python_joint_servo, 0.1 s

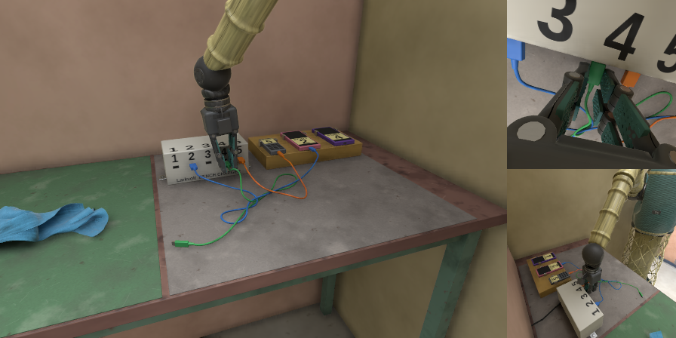R joints 115 -7 -6 70 6 -49 28, 907 -209 64, -6 -8 -100, -49 -87 10, 17. Torso joints 816. Camera 333 307 394, 62 -67 -42, -74 -68 -1
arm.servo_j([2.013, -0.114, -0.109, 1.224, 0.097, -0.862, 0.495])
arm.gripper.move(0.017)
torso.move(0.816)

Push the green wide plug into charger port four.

arm.servo_j([2.022, -0.118, -0.111, 1.241, 0.097, -0.836, 0.497])
arm.gripper.move(0.010)
